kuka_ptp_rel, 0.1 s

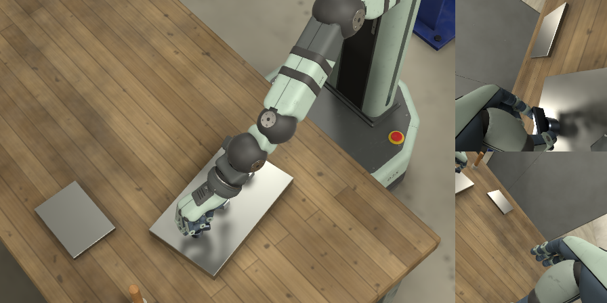R joints 156 22 69 104 74 -23 -11, 456 -92 303, 0 0 -100, 100 0 0, 81, tips 13 -10 103, 18 89 104, 3 90 105, -11 90 102. L joints 114 5 -18 52 -24 -14 -13, 731 291 54, 16 17 -97, -94 33 -10, 16, tips 19 -20 104, 12 -61 105, 5 -36 61, -8 -34 54. Torso joints 671. Camera 1050 820 1353, -31 -41 -86, -76 65 -3

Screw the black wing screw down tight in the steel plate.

R: PTP_REL {A1 0.00, A2 0.08, A3 -0.02, A4 0.04, A5 -0.01, A6 0.02, A7 -0.02}
L: PTP_REL {A1 0.59, A2 -1.25, A3 0.02, A4 1.62, A5 2.41, A6 1.09, A7 1.70}
L: GRIP(16.5)
